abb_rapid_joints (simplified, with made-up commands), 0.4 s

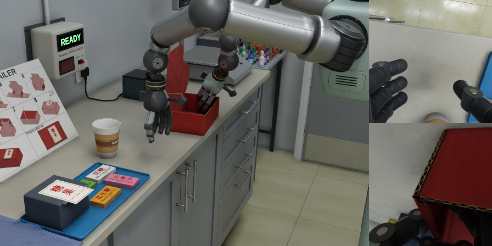R joints 103 19 -127 102 -67 -29 76, 615 -185 958, 52 -27 -81, -4 94 -34, 10, tips 0 2 139, 23 31 151, 0 30 153, -23 -21 97. L joints 111 37 -128 91 -66 16 57, 576 280 995, -1 1 -100, -9 100 1, 55, tips 0 37 145, 23 -36 146, 0 -36 147, -23 -36 147. Torso joints 807. Base. Camera -89 1514 1598, 39 -84 -37, -90 -43 2
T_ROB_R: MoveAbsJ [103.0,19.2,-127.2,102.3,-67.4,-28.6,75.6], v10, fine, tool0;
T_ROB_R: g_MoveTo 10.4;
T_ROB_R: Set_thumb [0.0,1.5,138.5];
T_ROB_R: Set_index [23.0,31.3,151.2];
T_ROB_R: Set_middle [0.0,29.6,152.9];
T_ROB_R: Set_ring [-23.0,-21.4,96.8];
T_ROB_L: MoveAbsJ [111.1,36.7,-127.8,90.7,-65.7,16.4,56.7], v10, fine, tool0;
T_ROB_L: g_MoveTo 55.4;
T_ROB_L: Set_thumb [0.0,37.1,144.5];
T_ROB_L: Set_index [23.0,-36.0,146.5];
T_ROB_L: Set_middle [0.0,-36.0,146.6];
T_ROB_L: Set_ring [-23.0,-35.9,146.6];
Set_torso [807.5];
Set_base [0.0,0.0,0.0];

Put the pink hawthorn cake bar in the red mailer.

T_ROB_R: MoveAbsJ [102.9,19.0,-127.4,102.2,-67.7,-29.0,75.8], v10, fine, tool0;
T_ROB_R: g_MoveTo 0.4;
T_ROB_R: Set_thumb [0.0,14.3,128.9];
T_ROB_R: Set_index [23.0,22.2,149.9];
T_ROB_R: Set_middle [0.0,19.6,151.6];
T_ROB_R: Set_ring [-23.0,-21.8,96.7];
T_ROB_L: MoveAbsJ [107.8,41.7,-128.1,82.1,-66.9,16.0,45.8], v300, fine, tool0;
T_ROB_L: g_MoveTo 55.2;
T_ROB_L: Set_thumb [0.0,37.2,144.4];
T_ROB_L: Set_index [23.0,-35.8,146.6];
T_ROB_L: Set_middle [0.0,-35.8,146.7];
T_ROB_L: Set_ring [-23.0,-36.0,146.5];
Set_base [0.0,0.1,0.0];
